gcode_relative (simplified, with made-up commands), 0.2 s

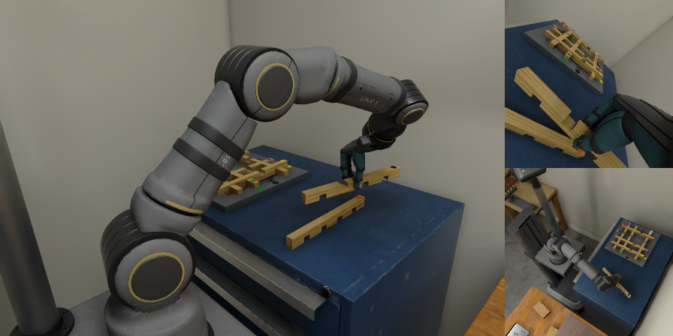R 544 5 74, 0 -1 -100, 31 95 -1, 10, tips 13 26 106, 18 49 107, 2 49 105. Base. Camera -93 -379 390, 62 70 -36, 74 -68 -3

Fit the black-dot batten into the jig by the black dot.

G91 G1 X-3.8 Y55.6 Z-0.3 A-0.2 B0.0 C-11.5 S0.0
